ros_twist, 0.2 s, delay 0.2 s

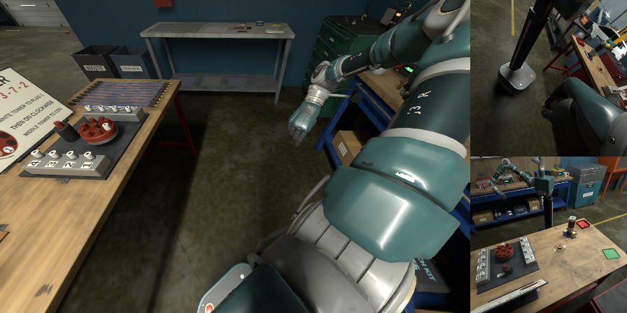R 295 -497 967, 0 0 -100, -25 97 0, 1, tips 15 37 124, 16 59 126, 7 45 63, -10 43 56, -22 42 51. Base. Head -38 50. Camera 112 -53 1381, 50 -39 -77, -62 -79 0

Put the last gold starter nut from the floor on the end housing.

twist: {linear: {x: 0.002, y: 0.002, z: 0.089}, angular: {x: 0.00, y: 0.00, z: 0.00}}
gripper: {position: 0.000}
thumb: {thumb_x: 0.000, thumb_y: 0.000, thumb_z: 0.000}
index: {index_x: 0.000, index_y: 0.000, index_z: 0.000}
middle: {middle_x: 0.000, middle_y: 0.000, middle_z: 0.000}
ring: {ring_x: 0.000, ring_y: 0.000, ring_z: 0.000}
little: {little_x: 0.000, little_y: 0.000, little_z: 0.000}
cmd_vel: {linear: {x: 0.000, y: 0.000}, angular: {z: 0.00}}
head: {pan: 0.00, tilt: 0.00}
